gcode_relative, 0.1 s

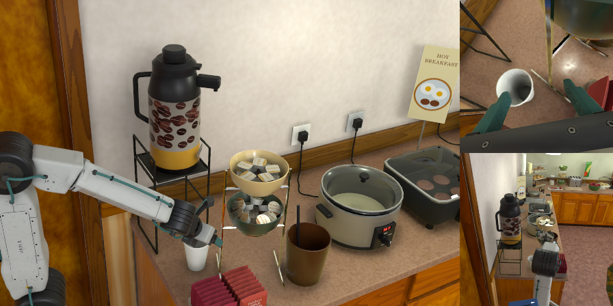R 506 -420 169, 59 -23 -77, -37 -93 0, 84. Camera -693 -613 1224, 84 9 -53, 14 -99 5

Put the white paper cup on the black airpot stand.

G91 G1 X3.9 Y8.1 Z-3.1 A1.6 B3.6 C0.6 S104.4
